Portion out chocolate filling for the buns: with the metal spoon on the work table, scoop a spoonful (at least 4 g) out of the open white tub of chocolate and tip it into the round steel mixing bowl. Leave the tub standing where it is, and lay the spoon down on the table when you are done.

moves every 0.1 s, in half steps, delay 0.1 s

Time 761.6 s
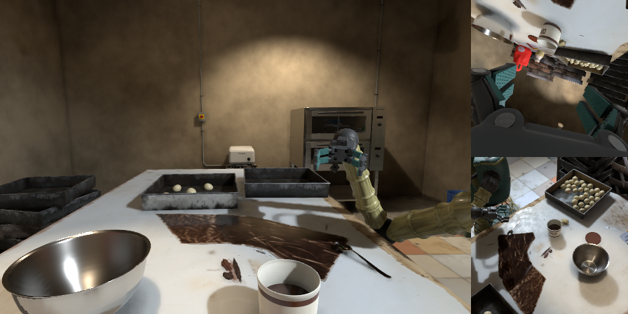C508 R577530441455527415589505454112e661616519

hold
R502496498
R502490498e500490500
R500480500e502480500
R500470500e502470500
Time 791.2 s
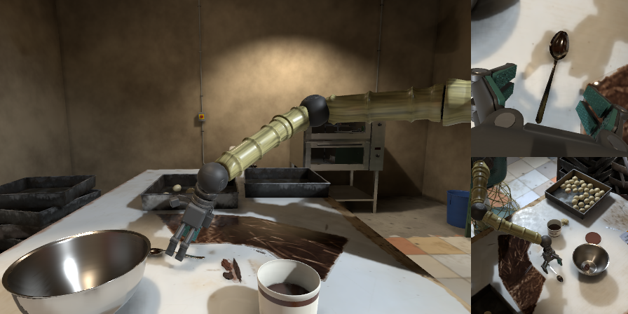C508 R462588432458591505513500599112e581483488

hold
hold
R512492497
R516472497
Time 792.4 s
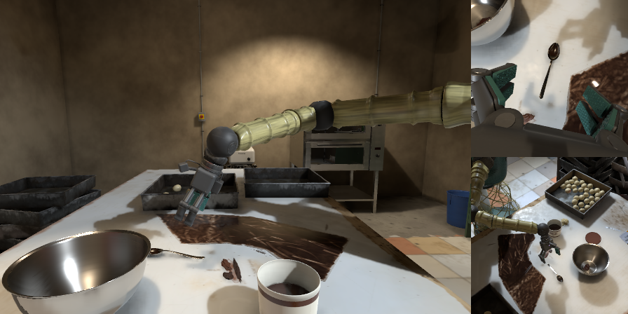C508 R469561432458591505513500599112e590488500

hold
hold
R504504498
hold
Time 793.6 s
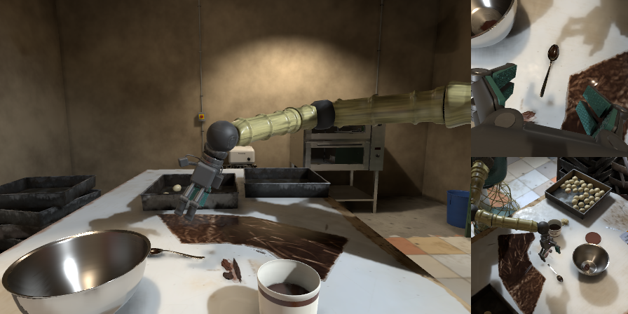C508 R469560431458591505513500599112e589487499

hold
hold
hold
hold
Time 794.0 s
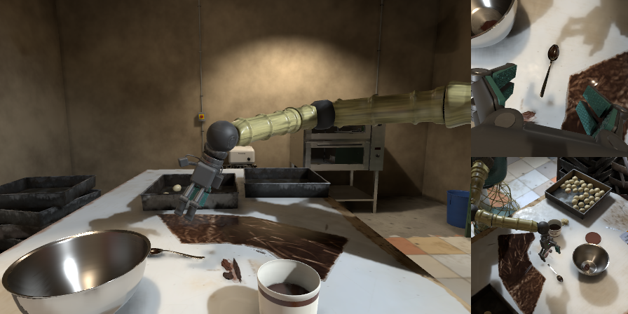C508 R469560431458591505513500599112e589487499

hold
hold
hold
hold
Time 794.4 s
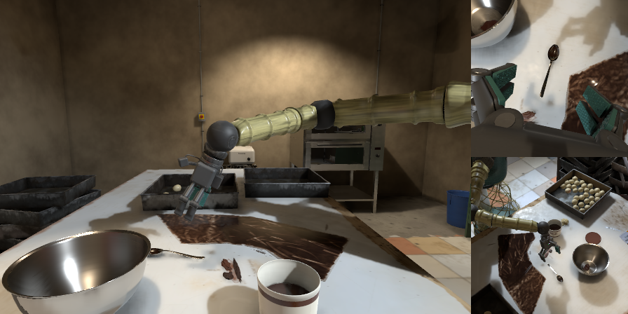C508 R469560431458591505513500599112e589487499

hold
hold
hold
hold
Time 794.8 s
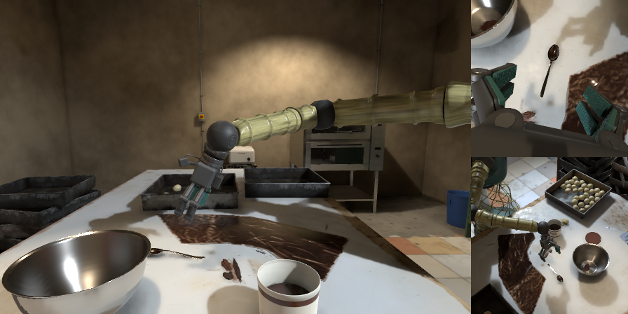C508 R469560431458591505513500599112e589487499

done
